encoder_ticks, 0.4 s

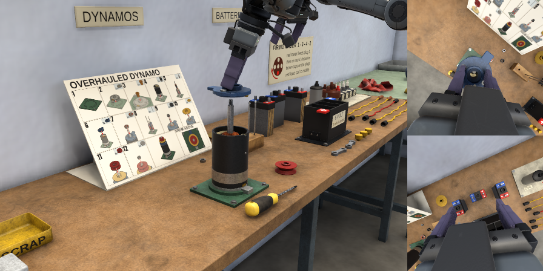R joints -5 -2 14 116 -16 -85 12, 467 -321 336, 42 -7 -91, -17 -99 0, 94. L joints 0 52 -71 131 53 -84 53, 262 238 277, 30 18 -94, 49 -87 -1, 45. Torso joints 727. Base. Camera -309 937 427, 65 -70 -30, -73 -68 -1
1988,2028,2206,3367,1863,1079,2187,94,2048,2642,1244,3536,2654,1087,2655,45,727,0,0,2048

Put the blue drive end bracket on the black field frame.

1988,2028,2206,3367,1863,1079,2187,94,1910,2552,1400,3471,2651,1157,2548,35,728,0,0,2048
